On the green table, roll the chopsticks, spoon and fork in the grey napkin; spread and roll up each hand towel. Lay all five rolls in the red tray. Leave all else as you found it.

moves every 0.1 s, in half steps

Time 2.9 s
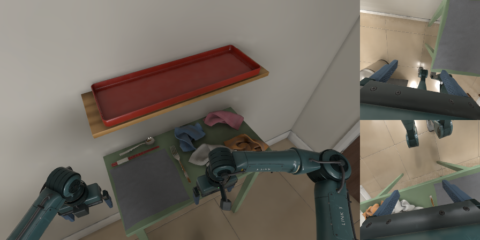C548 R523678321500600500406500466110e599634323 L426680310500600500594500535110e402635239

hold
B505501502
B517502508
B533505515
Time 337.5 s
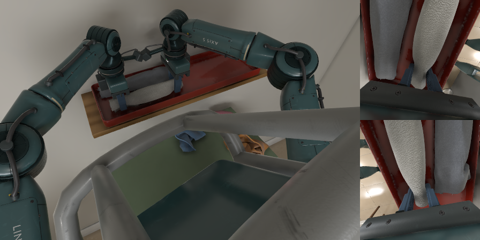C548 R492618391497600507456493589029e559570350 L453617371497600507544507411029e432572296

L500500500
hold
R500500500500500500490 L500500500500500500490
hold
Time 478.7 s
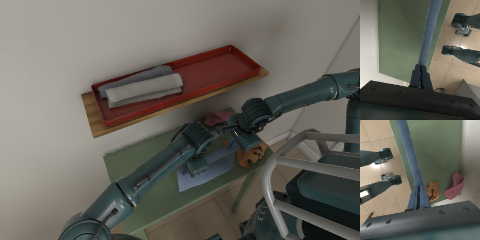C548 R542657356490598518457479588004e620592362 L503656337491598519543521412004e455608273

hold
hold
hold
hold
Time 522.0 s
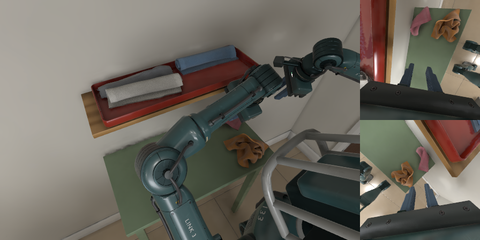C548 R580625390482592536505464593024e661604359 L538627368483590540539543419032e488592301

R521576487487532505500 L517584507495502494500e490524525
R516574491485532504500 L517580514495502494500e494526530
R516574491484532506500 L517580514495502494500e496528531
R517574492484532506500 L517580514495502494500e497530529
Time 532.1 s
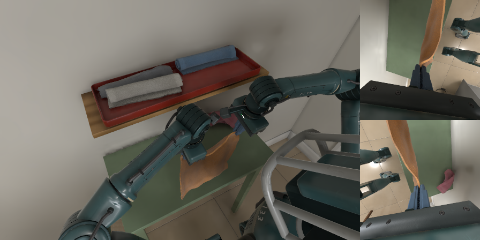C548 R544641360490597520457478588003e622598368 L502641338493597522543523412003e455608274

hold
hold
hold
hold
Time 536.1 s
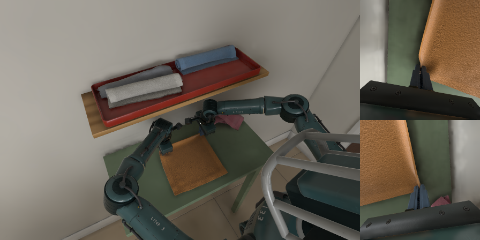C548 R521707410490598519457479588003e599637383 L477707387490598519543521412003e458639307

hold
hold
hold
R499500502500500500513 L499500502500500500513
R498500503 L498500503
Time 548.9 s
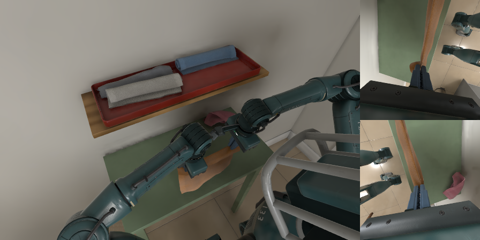C548 R542658357491598518457479588004e619603372 L503657336491598519543521412003e453612275

hold
hold
hold
hold
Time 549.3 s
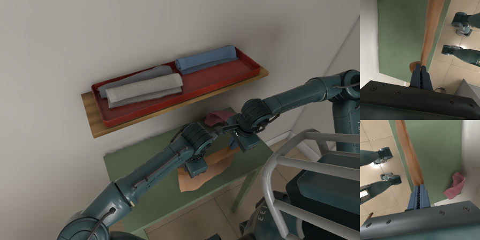C548 R542658357491598518457479588004e619603372 L503657336491598519543521412003e453612275

hold
hold
hold
hold
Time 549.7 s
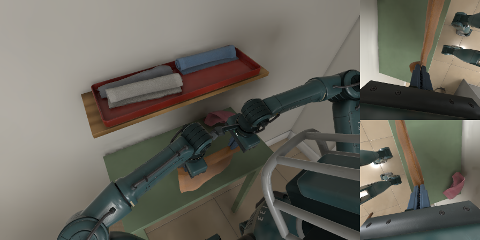C548 R542658357491598518457479588004e619603372 L503657336491598519543521412003e453612275

R495514514502500501500 L493514514
R487528530504500501500 L485530529503500502500
R478542546508500503500 L477542545509500504500
R474546552511500505500 L472546551513500506500
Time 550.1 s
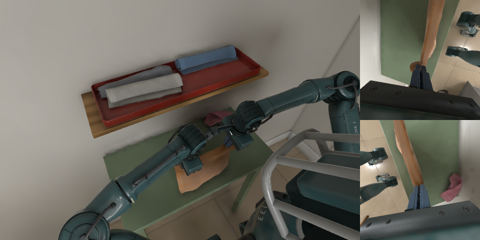C548 R539664364489597522458475587004e617606374 L499664343489597523542525413003e452615278

R476548549513500506500 L473548550511500505500
R479550544511500505500 L478550543509500504500
R482550541509500504500e489516509 L480550540508500506500
R482550541508500503500 L480548540508500506500
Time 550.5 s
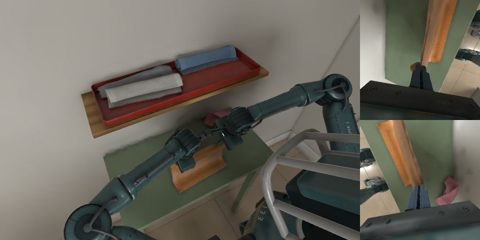C548 R534675373486595529458468585004e615611377 L495675353486595528541532415003e451620282

R481548542502500501500 L479546541503500502500e501514520
R479546541497500498500 L477546540497500498500
R481544542493500495500 L478544543492500497500
R479542544493500495500 L478544543492500497500
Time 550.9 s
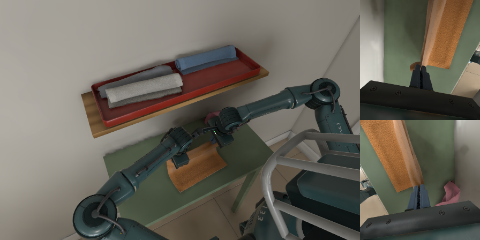C548 R530685382487596526458471586004e611617380 L490684362487596525542528414003e451624288

R479544544492500497500 L478542543492500497500
R479542544491500496500 L477542540492500497500
R478538546490500493500 L476540542491500496500
R479536549490500493500 L476536546489500495500
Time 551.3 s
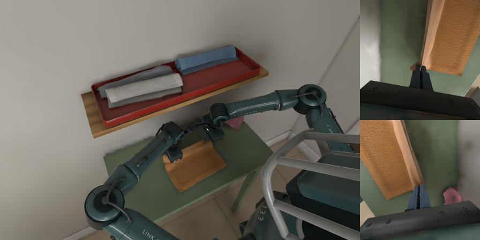C548 R526692390490597520457478587004e606625382 L487692370490598520542522412003e453629295

R479534549489500495500 L474532548489500495500e519518542
R479534549491500496500 L476532546491498496500e520514538
R484534538504502501500 L481534535503498502500
R490534525515502506500 L487534523516500509500
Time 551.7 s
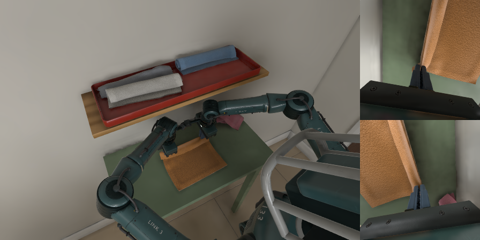C548 R521701400491598517457480588004e600632383 L482700380491598517543519412003e456633303

R496520509513500506500 L493520510514500507500
R499508504506500502500
L497500501
hold
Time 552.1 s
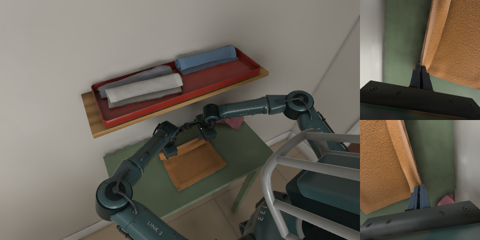C548 R520702401489597521457476587004e600632383 L481702380489597521543524413003e455634302

R502498501502500501500 L498498499502500501500
R503494499511500505500 L498494499511500505500
R504488498520502509500 L501488496520500509500
R503484495525500513500e518466495 L502484494525500513500
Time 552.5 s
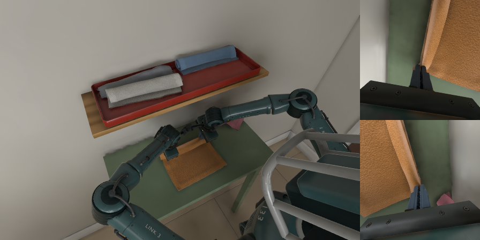C548 R521701400485594531459466584004e602630383 L482701380485594531541534416003e454633299

R503486495525500513500 L502486494527500514500
R505490496528502512500 L502490494527500514500
R506492495528502512500 L503492492527500514500
R506492492527500514500 L502492489527500514500
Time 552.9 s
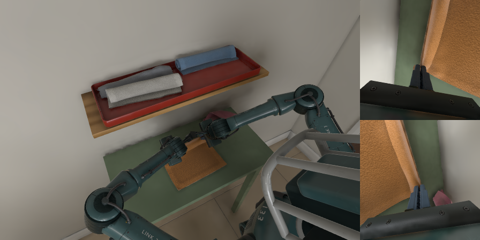C548 R521699399476584548463446576004e604625382 L482699378477584549537554424003e451632294

R506494492525500513500 L504492491525500513500
R503496495517500507500 L502494494516498509500e497498493
L499498497507498505500
hold
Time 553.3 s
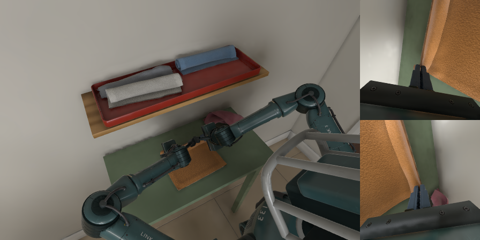C548 R522698398472578556466437570004e605623381 L483698377472578557534563430003e450632292

hold
R502504501513502506500 L498504499513500506500
R502508501525502513500 L498508499525500513500
R502512501531500514500 L499510497532500517500
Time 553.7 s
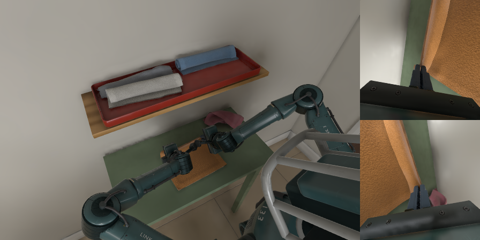C548 R522699398468569565470427562004e604624381 L483699377468569565530573438003e450634292

R502512501531500514500 L499510497530500516500
R502514497522500510500e481512499 L502514497522500510500
R505518493 L503518492
R509514487 L506514485
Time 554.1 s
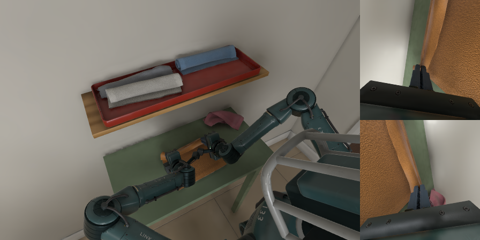C548 R522702397464558573474419552004e600627381 L483702376465558573525582448003e449640292

R513508477498502499500 L510508478498498499500e500498500
R513508475493502495500 L511508474492498497500
R511510476489500495500 L511510474489500495500
R507508486 L506508485
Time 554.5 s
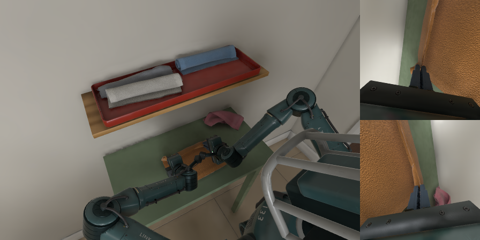C548 R525704392465562570473422556004e600628381 L486704371466562570527578444003e449640292

hold
hold
hold
R503506495495500497500 L503506492494500498500
R507510490492500494500 L506510487491500496500
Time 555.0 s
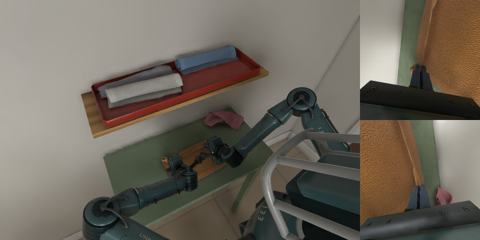C548 R525705391466565568472424558004e601628382 L486705370467565569528576442003e449640292

R509512487490502493500 L507510486489498495500
R506512487489502495500 L505510486489498495500
R503508492 L504506491
hold
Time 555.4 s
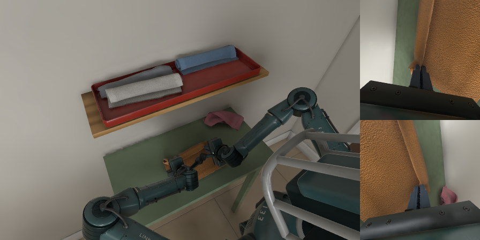C548 R526707389468569565470428562004e601628382 L488706368468569565530572438003e449639291

hold
hold
R505500493497500498500 L502502494497500498500
R508500488493500495500 L505502486493500495500
R507500486492500494500 L506500485491500496500
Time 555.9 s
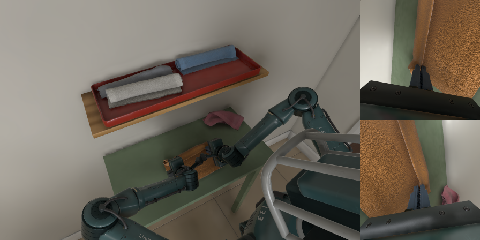C548 R527707387469572563469430564004e602628382 L488707366470572563532570436003e448639291

R506502487492500494500 L506500485491500496500
R506502492 L504500491
hold
hold
hold
